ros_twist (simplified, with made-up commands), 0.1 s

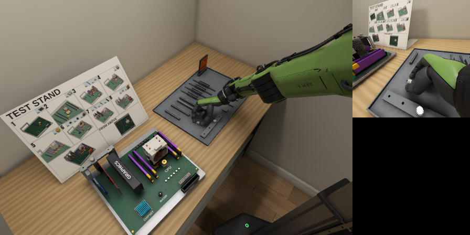R 80 -580 18, 52 36 -78, 56 -83 0, 11, tips 15 29 124, 15 65 125, 7 43 74, -10 40 66. Base. Camera 390 -117 730, -25 -57 -78, -91 41 0

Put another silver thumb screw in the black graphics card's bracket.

twist: {linear: {x: 0.000, y: 0.000, z: 0.000}, angular: {x: 0.00, y: 0.00, z: 0.00}}
gripper: {position: 0.010}
thumb: {thumb_x: 0.000, thumb_y: 0.000, thumb_z: 0.000}
index: {index_x: 0.000, index_y: 0.000, index_z: 0.000}
middle: {middle_x: 0.000, middle_y: 0.000, middle_z: 0.000}
ring: {ring_x: 0.000, ring_y: 0.000, ring_z: 0.000}
cmd_vel: {linear: {x: 0.000, y: 0.000}, angular: {z: 0.00}}
